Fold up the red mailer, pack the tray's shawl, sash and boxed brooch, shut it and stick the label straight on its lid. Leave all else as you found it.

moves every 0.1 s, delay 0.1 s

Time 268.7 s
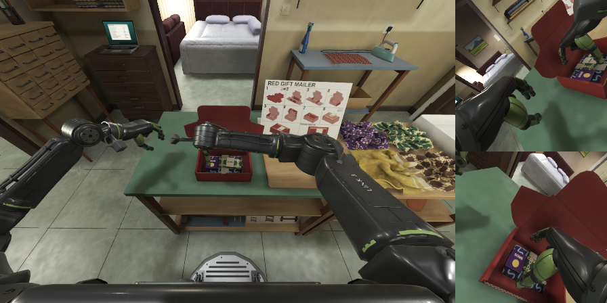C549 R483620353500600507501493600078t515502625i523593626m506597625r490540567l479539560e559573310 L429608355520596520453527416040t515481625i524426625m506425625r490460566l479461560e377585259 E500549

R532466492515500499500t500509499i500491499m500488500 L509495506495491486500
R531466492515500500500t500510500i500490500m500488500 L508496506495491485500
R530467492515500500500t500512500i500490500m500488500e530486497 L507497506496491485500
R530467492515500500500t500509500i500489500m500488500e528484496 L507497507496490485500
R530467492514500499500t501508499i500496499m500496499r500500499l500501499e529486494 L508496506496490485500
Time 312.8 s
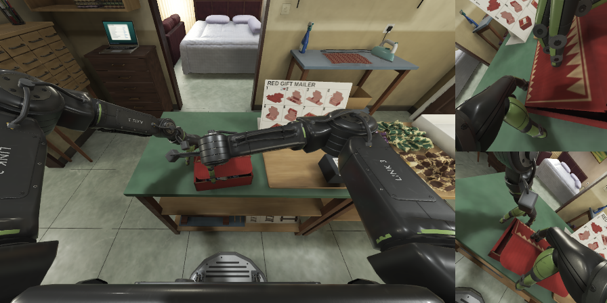C549 R484613329500600497488503599096t514490624i524604625m506605625r490540565l479539558e564558312 L466637357499599487425490434096t515510623i524396625m506396625r490460566l478460559e412536304 E500549

R501499501t501513501
R501499502t500511500i500499500m500499500
R501500502501500500500t500505501i500495501m500495500r500500499l501500499
R501500503r500501498l501500498e498498500
R500501503t500506501i500495501m500494501e499498500
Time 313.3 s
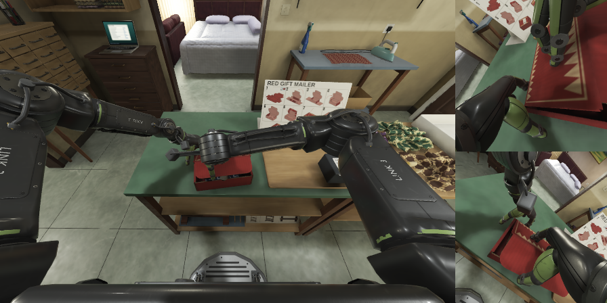C549 R484613330500600498488502599085t515500625i524599626m506601625r490540566l479539559e564557312 L466637357499599487425490434096t515510623i523396625m506396625r490460566l478460559e412536305 E500549

R500499502r500500498e499499500
R501499501l500500499
R501499501i500502499
R501500501502500500500t500503500
R501501500507500501500r500501499
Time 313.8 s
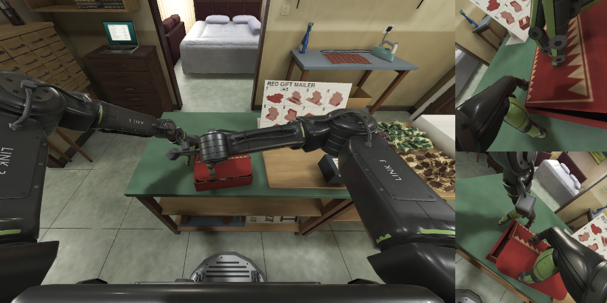C549 R484614331500600498488502599077t515503625i523593628m506597626r490540564l479539557e564558312 L466638357499599487425490434096t515510623i524396625m506396625r490460566l478460559e412536305 E500549

R502502498511500501500i500503498
R502502497513500502500i500503498m500499499
R501502497514500502500t500502500i500502498
R501502497514500502500t500504500i500502498m500498500e494503500
R501502497515500501500t500505500i500499498m500497500r500500499l500501499
